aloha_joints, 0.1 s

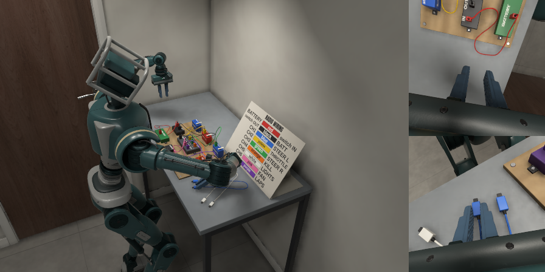R joints 85 46 -115 95 -50 85 57, 307 -191 17, -72 26 -64, 34 94 -1, 13. L joints 87 84 -70 113 102 -104 120, 359 390 205, -1 -10 -99, -100 1 1, 25. Torso joints 397. Base. Camera -169 -1259 1109, 35 74 -57, 90 -43 -1
[1.523, 1.467, -1.219, 1.964, 1.784, -1.809, 2.102, 0.23, 1.490, 0.796, -2.014, 1.657, -0.866, 1.485, 1.000, 0.12, 0.397, 0.000, 0.000, 0.000]

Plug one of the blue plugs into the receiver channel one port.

[1.523, 1.468, -1.219, 1.964, 1.784, -1.809, 2.102, 0.23, 1.495, 0.800, -2.010, 1.659, -0.863, 1.490, 1.000, 0.00, 0.397, 0.000, 0.000, 0.000]
